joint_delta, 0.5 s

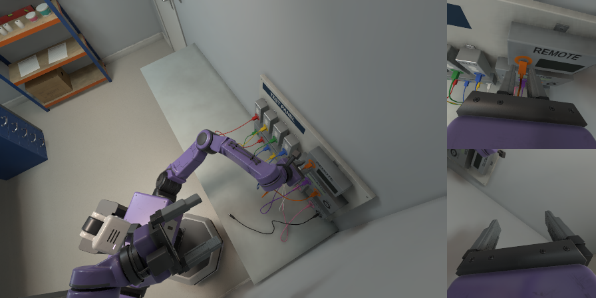R joints 157 0 104 30 90 82 -148, 406 62 784, 71 69 -16, -43 60 68, 94. L joints 132 43 74 77 30 111 30, 642 383 402, 60 53 -60, 66 -75 0, 27. Torso joints 688. Base. Camera 510 17 1235, -21 41 -89, 97 23 -12

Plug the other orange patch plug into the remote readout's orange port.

L503497497501502507496500 B500500500
